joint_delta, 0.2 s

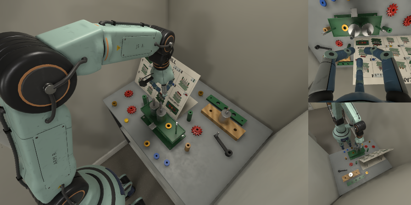R joints -12 15 97 -1 61 -45, 474 96 1123, 3 0 -100, 54 84 2, 26, tips 0 -22 146, 18 11 146, -18 11 146. Torso joints 311. Base. Camera 193 -245 1659, 32 48 -82, 77 -63 -7

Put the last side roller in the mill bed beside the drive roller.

R551549439506508443500t500500500i500500500m500500500 B500500500
